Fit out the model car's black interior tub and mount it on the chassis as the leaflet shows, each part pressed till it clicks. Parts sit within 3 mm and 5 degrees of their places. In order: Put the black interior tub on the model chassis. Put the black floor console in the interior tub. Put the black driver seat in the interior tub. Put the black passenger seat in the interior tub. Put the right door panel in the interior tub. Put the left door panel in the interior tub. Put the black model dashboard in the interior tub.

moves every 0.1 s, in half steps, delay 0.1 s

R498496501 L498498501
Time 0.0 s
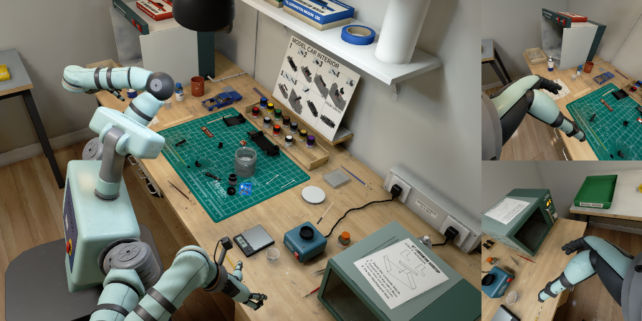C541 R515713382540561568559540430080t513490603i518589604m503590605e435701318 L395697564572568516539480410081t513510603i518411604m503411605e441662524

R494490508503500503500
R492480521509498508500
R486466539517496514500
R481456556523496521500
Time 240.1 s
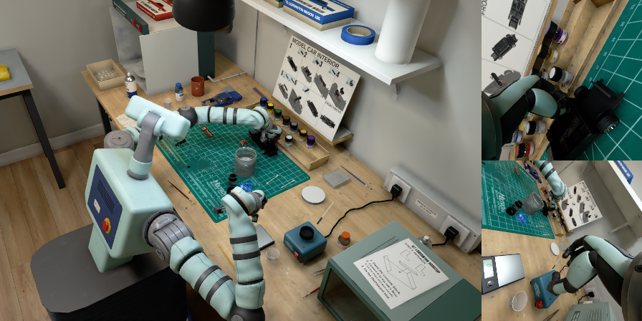C541 R524724449527596510536480591020t514517591i514562591m505536562e513737371 L544767591491597524409502458000t512465604i520456605m505456605e452727576

Lt500493498i499503499m500503499
Lt500499500i500499500m500500501
Lt500501500m500499500
Lt500501500i500498500m500498500
Lt500502499i500498500m500498499
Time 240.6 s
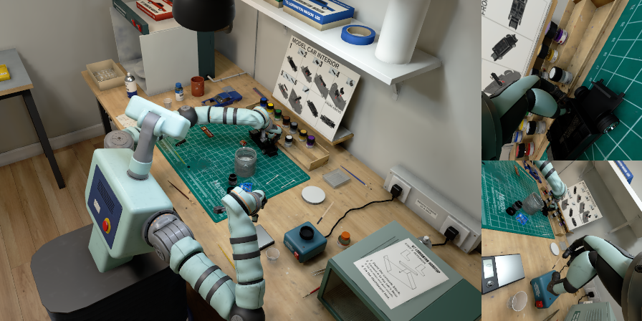C541 R524724449527596510536480591020t514517591i514562591m505536562e513737371 L544767591491597524409502458000t512467605i520454605m505455606e452727576

Lt500503500i500497500m500497500
Lt500506500i500495500m500494500
hold
hold
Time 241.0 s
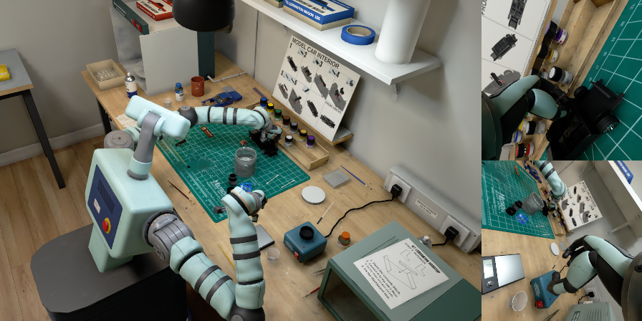C541 R524724449527596510536480591020t514517591i514562591m505536562e513737371 L544767591491597524409502458006t512470604i520451605m505452606e452727576

hold
Li500499500
hold
L496488499
L496472499
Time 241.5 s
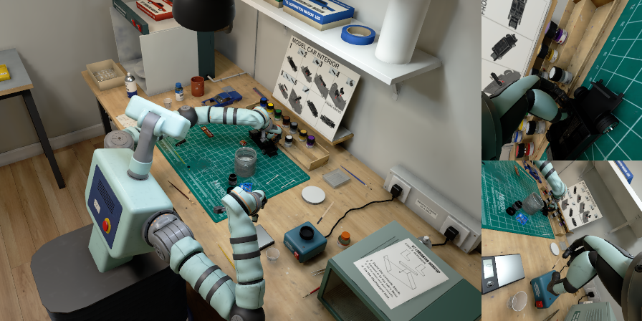C541 R524724449527596510536480591020t514517591i514562591m505536562e513737371 L544767591491597524409502458013t512473604i520448605m505448606e452727576

L496460499
L496456501
L496466501
L498482499
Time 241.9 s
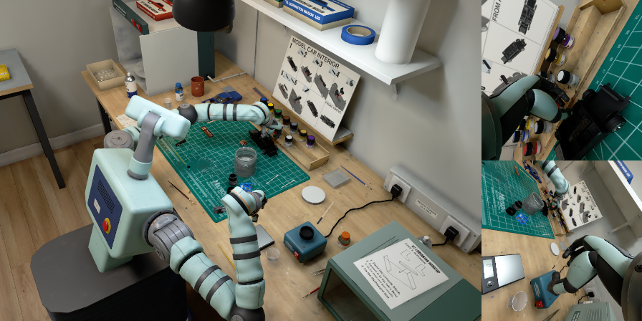C541 R524724449527596510536480591020t514517591i514562591m505536562e513737371 L544760591491597524409502458013t512473604i520448605m505448606e452724575

hold
hold
hold
Lt500501501i500498501m500500499
Lt500509502i500489503m500507494
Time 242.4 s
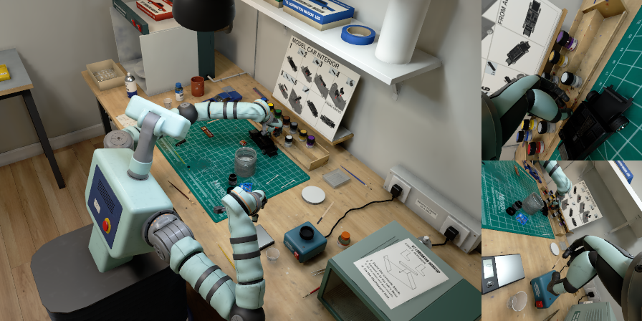C541 R524724449527596510536480591020t514517591i514562591m505536562e513737371 L544758591491597524409502458013t512473604i520448605m505448606e453723575

Lt500522502i498476502m499516479
Lt501531499i495469498m500515467
Lt501529497i495474496m500508469
Li495485496m501500478
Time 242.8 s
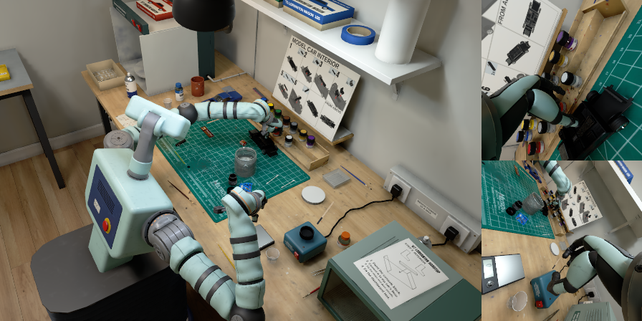C541 R524724449527596510536480591020t514517591i514562591m505536562e513737371 L544758591491597524409502458041t513497606i517421607m504464579e453723575

Lm501499489
Li498498499m500500494
hold
Lm500500499
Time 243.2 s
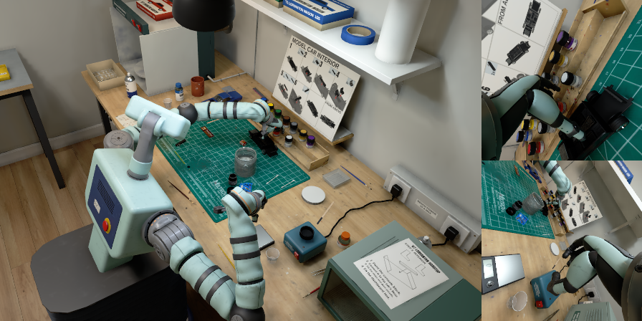C541 R524724449527596510536480591020t514517591i514562591m505536562e513737371 L544758591491597524409502458060t513510603i513411604m505464563e453723575

L490488501499502496500t500495501i500510499
L478474502498506492500t500491500i500517491
L463454502499512488500t500489495i500517487
L447432503497518482500t499487489i500511489
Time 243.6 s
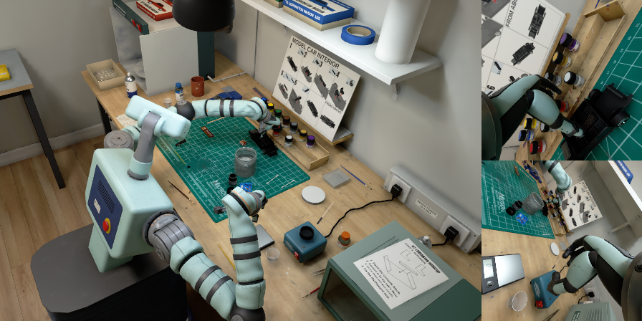C541 R524724449527596511536480591020t514517591i514562591m505536562e513737371 L542755591496597524408505461047t513504604i513426600m505463563e450723578

L434420502496522478500t500489487i501510495
L428416504497524476500t500489491i501510499e410480555
L426418505500524477500t501489495i501511500
L424422505501526481500t501489498i501505500
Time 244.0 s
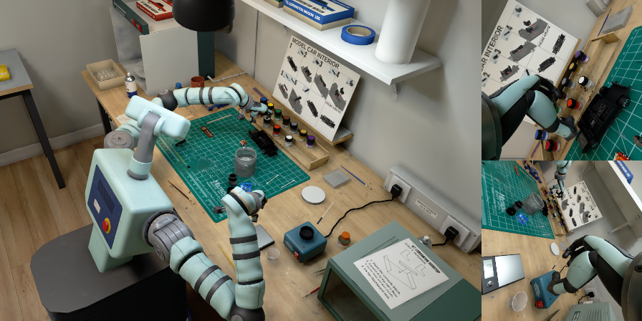C541 R524724449527596511536480591020t514517591i514562591m505536562e513737371 L529738592516596522405521477026t513489592i514438592m505463563e431719591

L420428504502528485500t501490499i500504500
L414436504504528486500t499501499i500502499
L406454504507528494500t500501499i501504498m500500498
L400474506509530504500t500501500i500501500m500500499
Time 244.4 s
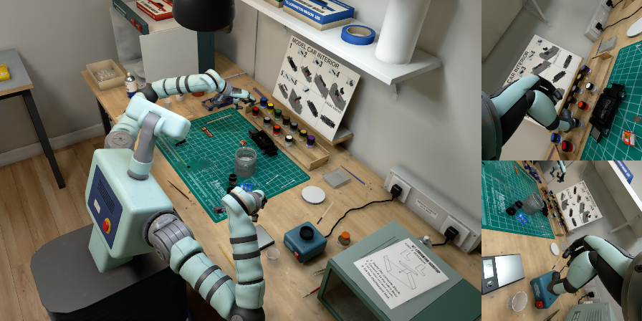C541 R524724449527596511536480591020t514517591i514562591m505536562e513737371 L511724593531593520405532497015t514481590i514443591m505463563e410716598

L398488507510532512500t501498500m500500501
L397494505510532514500t501496501m500500501
L397500505509532516500t500499500i500501500
L400508506507532517500t500496499i501504498m500500498
